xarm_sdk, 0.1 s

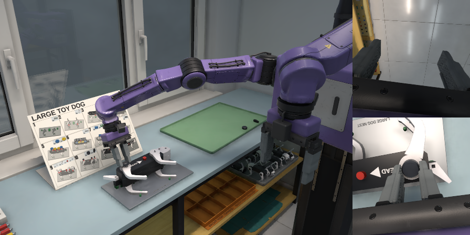R 579 -461 828, -5 38 -92, 99 13 0, 27. L 492 151 1087, 0 0 -100, 0 100 0, 94. Base. Camera 1026 476 1461, -54 -73 -41, -80 60 -1
right.set_servo_cartesian([579.2, -460.7, 828.3, -179.8, -22.6, 97.5])
right.set_gripper_position(245)
left.set_servo_cartesian([491.9, 150.7, 1086.8, 180.0, 0.0, 180.0])
left.set_gripper_position(850)
base.move(0.0, 0.0, 0.0)

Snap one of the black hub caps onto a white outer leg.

right.set_servo_cartesian([578.5, -460.2, 824.1, -179.7, -22.5, 97.5])
right.set_gripper_position(3)
base.move(0.0, 0.2, 0.0)
